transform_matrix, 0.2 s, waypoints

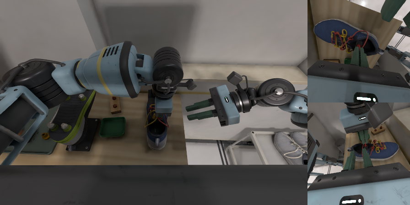R 374 -120 1003, 0 89 -47, 100 0 1, 22. L 403 -24 953, 1 4 -100, -100 -1 -1, 2. Base. Head 0 54. Camera 163 0 1350, 59 0 -81, 0 -100 0
right matrix: -0.007 1.000 0.005 0.374 0.465 -0.001 0.885 -0.120 0.885 0.008 -0.465 1.003; gripper: 0.022
left matrix: 0.009 -1.000 0.008 0.403 -0.999 -0.009 0.037 -0.024 -0.037 -0.008 -0.999 0.953; gripper: 0.002
base: 0.000 0.000 0.000
head: -0.002 0.941

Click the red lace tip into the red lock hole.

right matrix: -0.014 1.000 0.009 0.376 0.504 0.000 0.864 -0.123 0.864 0.017 -0.503 1.004; gripper: 0.040
left matrix: 0.008 -1.000 -0.001 0.402 -0.999 -0.008 0.046 -0.022 -0.046 0.000 -0.999 0.954; gripper: 0.000
